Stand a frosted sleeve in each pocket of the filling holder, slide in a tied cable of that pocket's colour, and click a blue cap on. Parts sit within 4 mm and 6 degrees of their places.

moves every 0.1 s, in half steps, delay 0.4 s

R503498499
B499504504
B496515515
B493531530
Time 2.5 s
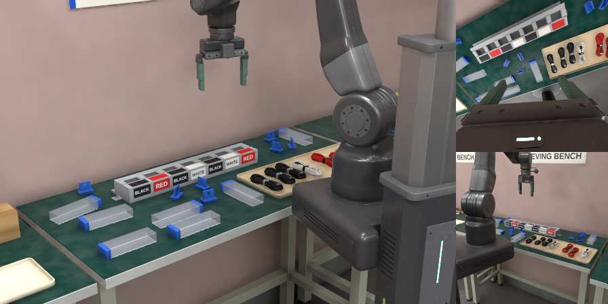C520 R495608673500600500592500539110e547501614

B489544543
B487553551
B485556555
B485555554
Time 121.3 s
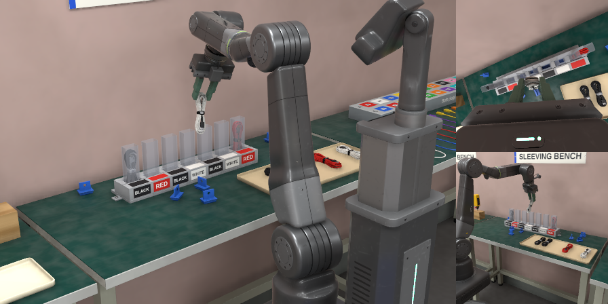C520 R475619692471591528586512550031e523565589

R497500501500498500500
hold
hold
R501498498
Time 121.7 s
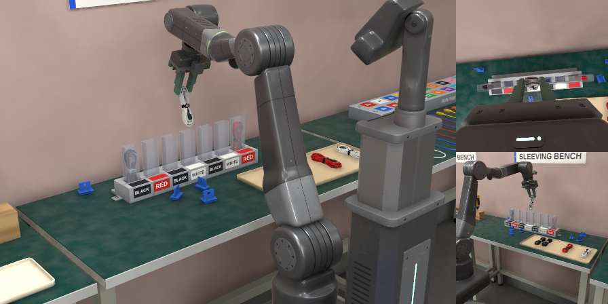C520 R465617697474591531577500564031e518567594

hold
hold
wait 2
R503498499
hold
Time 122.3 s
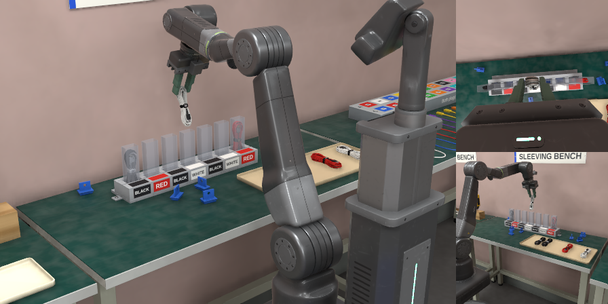C520 R465618697474591531577500564031e518567594

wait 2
R501504498502502501500
R499512497
R498514499
R497510503499500502500
R494508506
R494504506
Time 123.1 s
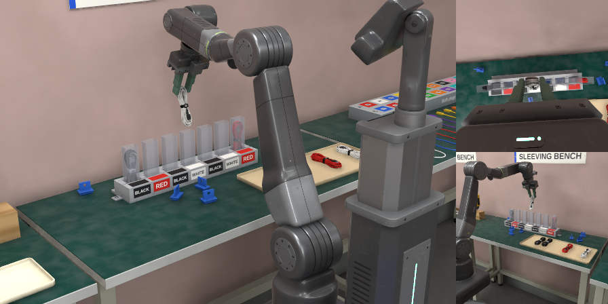C520 R466618697474591532577500564031e518567593

R497504501502500501500
R504506495505500504500
R511512485513500511500
R518520477521500518500
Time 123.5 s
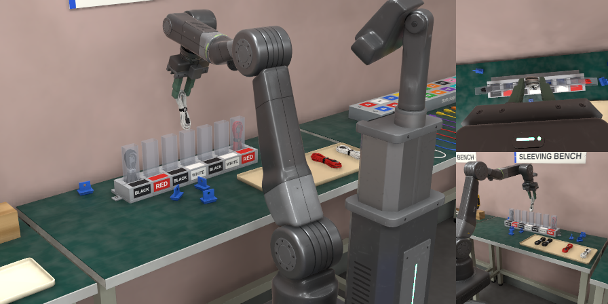C520 R464621698473591531577501564031e517568595

R522532474523500518500
R518548479520500515500
R511560485515500511500
R508562490510500508500
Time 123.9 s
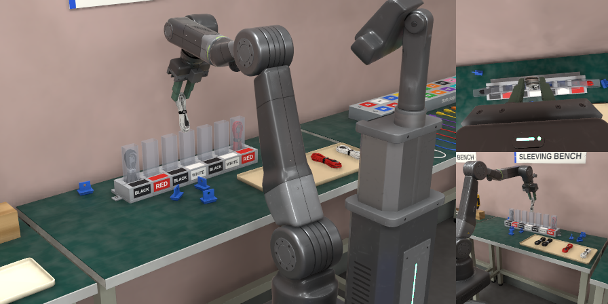C520 R465624697468587537577501564031e522564588

R506554496505500504500
R503544499
R501528498
R501514498
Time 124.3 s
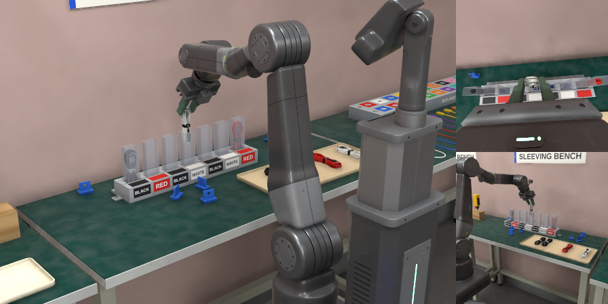C520 R469635693459577549577500564031e526562582

hold
hold
hold
R501500498500500500511
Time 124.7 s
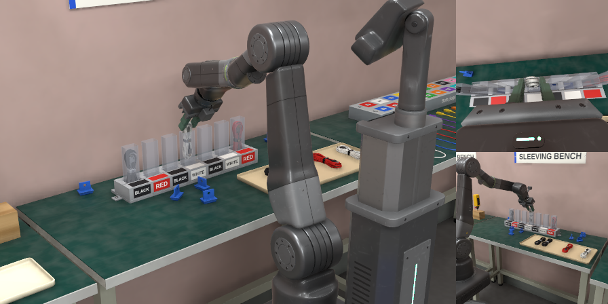C520 R469643692458576550577500564031e525563584

hold
hold
hold
hold
hold
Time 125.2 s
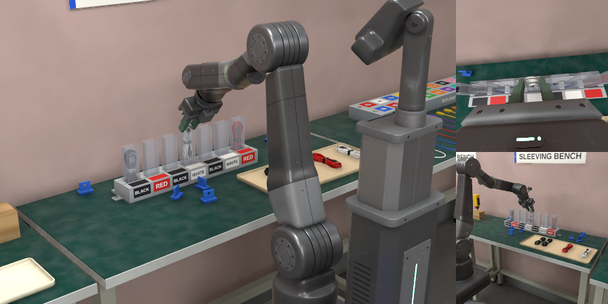C520 R469644692459576549577500564031e525563584

hold
hold
hold
hold
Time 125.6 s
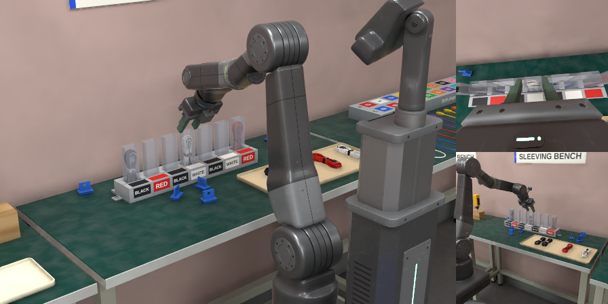C520 R469644692459576549577500564042e525563584

R507480492501502503500
R517466487499504504506
R534468488495514509500
R551484494489524515500
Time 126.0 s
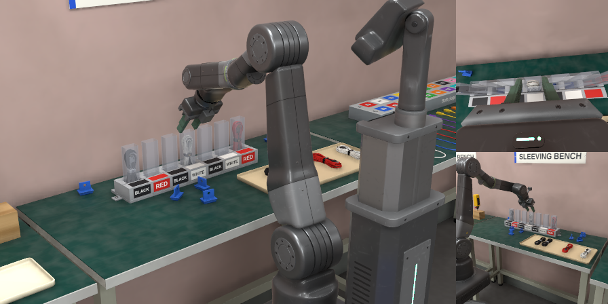C520 R469644692459576549577500564042e525563584

R568498500479538525500
R580510506471548530500
R586518508468554533500
R590520509468556533500
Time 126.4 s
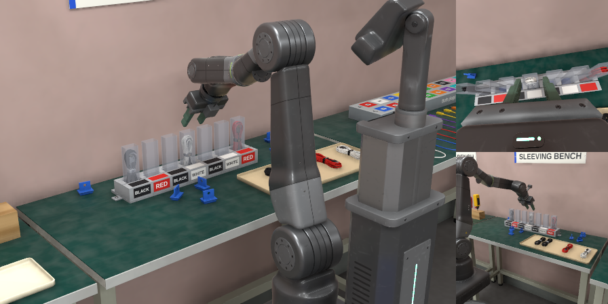C520 R476638691458576551583508556048e529561579

R590520509468558533500
R587522510467558535500
R587524510469558536500
R587522512469558536500
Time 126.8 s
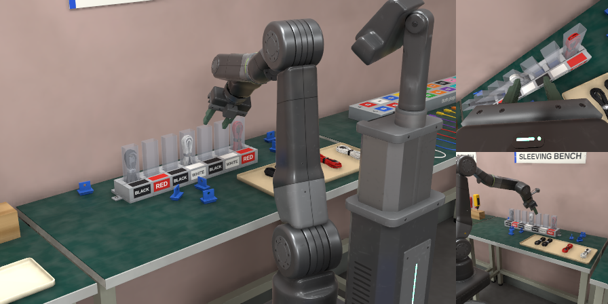C520 R494642692459577549591538516048e534561579

R587522512469558536500
R587522512471558537500
R585524510471558537500
R585524510472558539500
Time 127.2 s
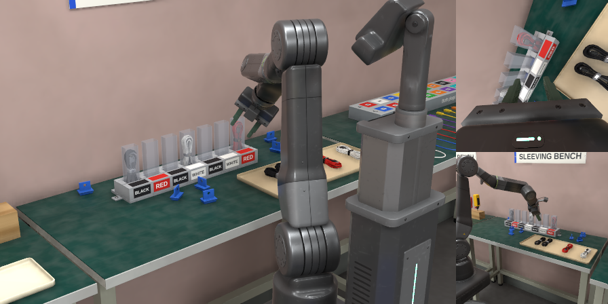C520 R513647695459578548574559466048e537561582

R585524512474558540500
R587522512474556540500
R587522512473556542500
R587522512475556542500
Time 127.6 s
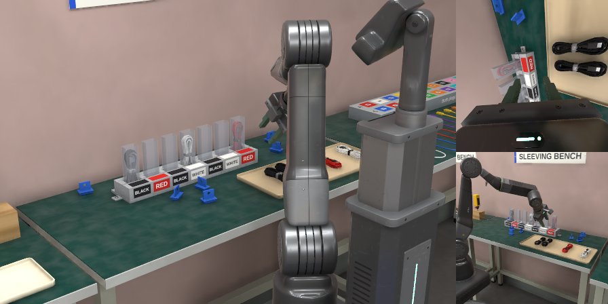C520 R531652698458577548532562429048e541563588

R586524514475556542500
R586524514476554545500
R587524512478552545500
R585522512479550544500
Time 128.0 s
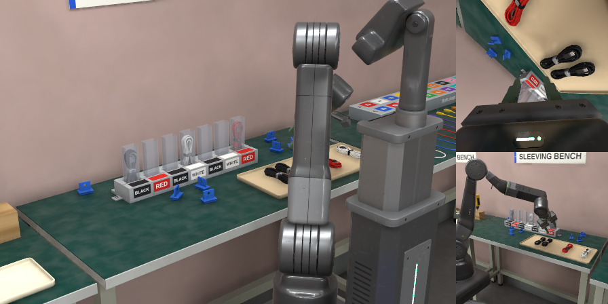C520 R550657701456573552480548415048e549565595

R574522512481544538500
R564522511485534531500
R546522507490524522500
R530520504494514511500
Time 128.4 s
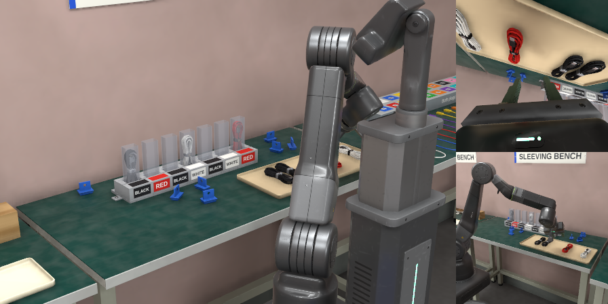C520 R569662705453567557436519425048e558570603

R513510500499506504500
hold
hold
hold
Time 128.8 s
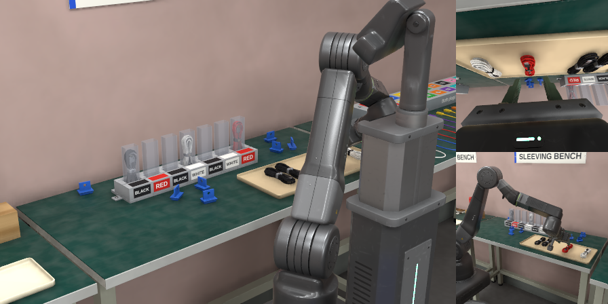C520 R580667707453564560421500438048e565573608

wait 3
R498500499
hold
hold
R498498499
hold
